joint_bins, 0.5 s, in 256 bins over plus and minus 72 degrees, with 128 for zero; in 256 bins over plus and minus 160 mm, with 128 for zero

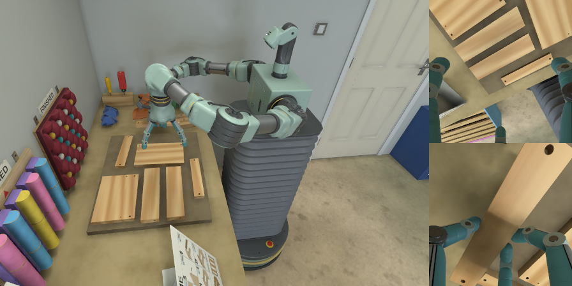R joints 82 36 -88 83 -131 107 103, 564 -238 93, -1 -4 -100, 0 100 -4, 37, tips 0 -38 147, 12 17 142, -12 17 142. L joints 112 36 -94 90 -115 123 -77, 517 199 325, 0 0 -100, 0 -100 0, 142, tips 0 82 147, 71 -41 147, -71 -41 147. Torso joints 392. Base. Camera 484 946 900, -16 -76 -63, -99 16 6

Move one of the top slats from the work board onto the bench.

121 121 129 94 132 115 108 40 128 128 128 128 128 128 128 128 128 128 128 128 128 128 128 128 255 128 128 128 128 128 128 128 128 128 128 128 128 128
